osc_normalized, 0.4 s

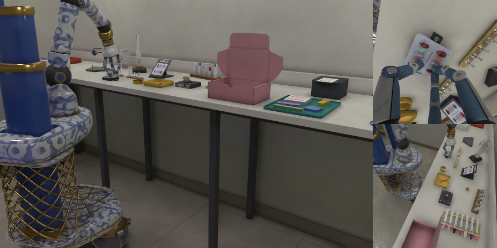R 491 -63 842, 18 -8 -98, 90 -39 20, 18, tips 0 -34 146, 8 4 147, -7 4 147. Base. Camera -1297 -922 1153, 92 24 -30, 24 -97 -1

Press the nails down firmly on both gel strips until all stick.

[0.008, 0.001, 0.007, 0.000, 0.000, 0.000, 0.74, 0.000, 0.001, -0.001, 0.000, 0.000, 0.000, 0.000, 0.000, 0.000, 0.000, 0.000, 0.000]
